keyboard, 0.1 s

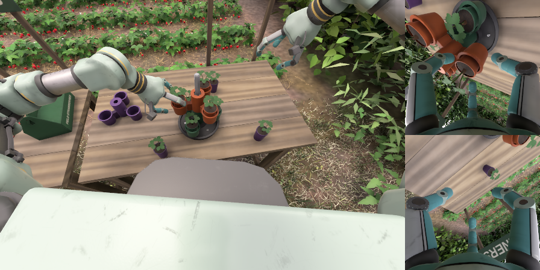R 240 310 497, -28 89 35, -55 -45 71, 82, tips 0 -49 147, 42 24 147, -42 24 147. L -111 430 391, 46 83 32, -68 56 -47, 77, tips 0 48 147, 40 -23 147, -40 -22 147. Base. Camera 612, 0 87 50, 100 0 0

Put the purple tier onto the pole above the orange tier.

L> a10 r15 s5 j1
